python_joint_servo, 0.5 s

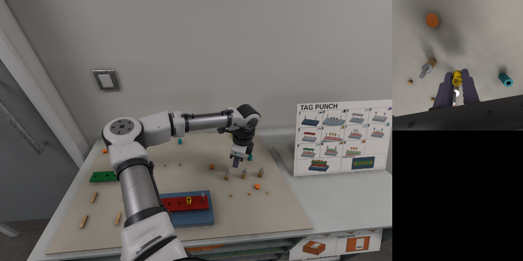R joints -29 98 91 108 -98 -86 39, 670 -206 946, 0 0 -100, 88 -48 0, 15. Torso joints 658. Base. Head -5 39. Camera 255 -7 1461, 78 -7 -63, -8 -100 0
arm.servo_j([-0.504, 1.719, 1.597, 1.893, -1.708, -1.500, 0.685])
arm.gripper.move(0.015)
torso.move(0.658)
base.move(0.000, 0.000, 0.000)
head.move(-0.084, 0.679)

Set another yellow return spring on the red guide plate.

arm.servo_j([-0.777, 1.774, 1.484, 2.140, -1.801, -1.538, 0.527])
arm.gripper.move(0.000)
